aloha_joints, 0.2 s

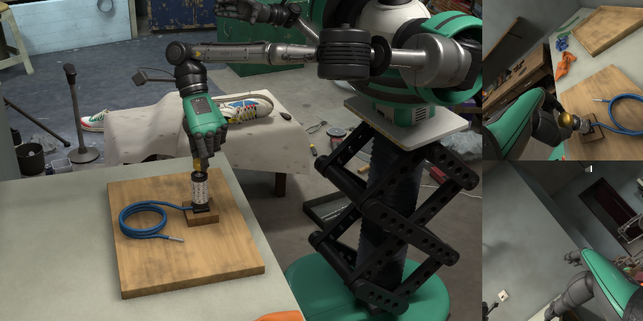R joints -25 -2 78 138 122 -56 12, 267 -433 1093, 77 63 0, 59 -72 35, 96, tips 15 -12 123, 21 106 124, 4 106 125, -13 107 122, -28 104 102. L joints 113 7 -112 62 89 -109 138, 580 104 965, -2 1 -100, 1 -100 -1, 15, tips 16 -26 124, 15 -66 125, 7 -45 63, -10 -43 56, -22 -42 51. Torso joints 224. Base. Camera 920 1068 1583, -35 -78 -52, -91 41 0
[1.978, 0.123, -1.951, 1.081, 1.553, -1.911, 2.409, 0.15, 0.016, -0.026, 0.124, 0.015, -0.066, 0.125, 0.007, -0.045, 0.063, -0.010, -0.043, 0.056, -0.022, -0.042, 0.051, -0.441, -0.031, 1.356, 2.401, 2.135, -0.970, 0.218, 1.00, 0.015, -0.012, 0.123, 0.021, 0.106, 0.124, 0.004, 0.106, 0.125, -0.013, 0.107, 0.122, -0.028, 0.104, 0.102, 0.224, 0.000, 0.000, 0.000]

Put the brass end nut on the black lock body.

[1.968, 0.112, -1.955, 1.055, 1.543, -1.901, 2.399, 0.00, 0.017, -0.045, 0.119, 0.018, -0.048, 0.119, 0.007, -0.045, 0.063, -0.011, -0.042, 0.056, -0.021, -0.041, 0.051, -0.441, -0.031, 1.357, 2.400, 2.136, -0.971, 0.218, 1.00, 0.015, -0.012, 0.123, 0.021, 0.106, 0.124, 0.004, 0.106, 0.125, -0.013, 0.107, 0.122, -0.028, 0.104, 0.102, 0.224, 0.000, 0.000, 0.000]
